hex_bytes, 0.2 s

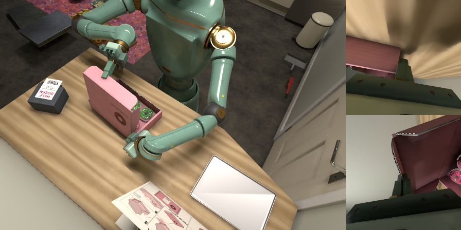R -206 624 543, -30 21 -93, 14 97 18, 2. L -120 837 373, -52 74 44, -64 1 -77, 0. Base. Camera 873, 7 85 52, 100 -8 0

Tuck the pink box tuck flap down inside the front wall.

8277578574A380B93EFFF800800800800800800FFF800800800
